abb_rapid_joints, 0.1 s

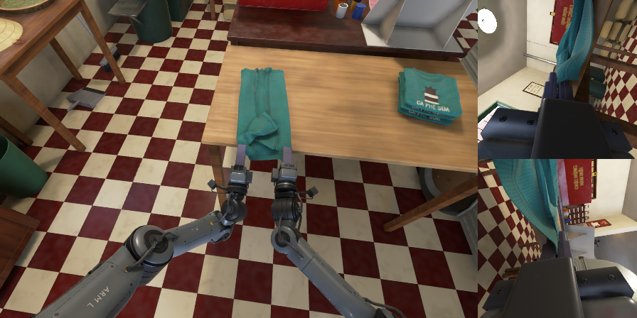R joints 25 13 -58 74 47 -14 -63, 676 -91 797, 100 1 0, 0 0 100, 7. L joints 49 0 -125 34 77 -46 -19, 669 62 793, 96 2 29, 29 1 -96, 6. Torso joints 316. Base. Head 8 58. Camera 228 10 1435, 53 7 -85, 14 -99 0
T_ROB_R: MoveAbsJ [25.2,12.9,-57.8,74.2,46.8,-14.2,-62.7], vmax, fine, tool0;
T_ROB_R: g_MoveTo 6.8;
T_ROB_L: MoveAbsJ [48.8,-0.3,-125.3,33.9,77.3,-45.6,-19.1], vmax, fine, tool0;
T_ROB_L: g_MoveTo 6.3;
Set_torso [316.0];
Set_base [0.0,0.0,0.0];
Set_head [8.0,57.9];

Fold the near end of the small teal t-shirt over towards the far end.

T_ROB_R: MoveAbsJ [24.9,13.5,-57.8,76.1,46.9,-15.5,-63.5], vmax, fine, tool0;
T_ROB_R: g_MoveTo 5.4;
T_ROB_L: MoveAbsJ [51.1,4.5,-121.3,45.8,77.6,-44.4,-25.8], vmax, fine, tool0;
T_ROB_L: g_MoveTo 5.5;
Set_torso [317.4];
Set_head [7.9,57.9];
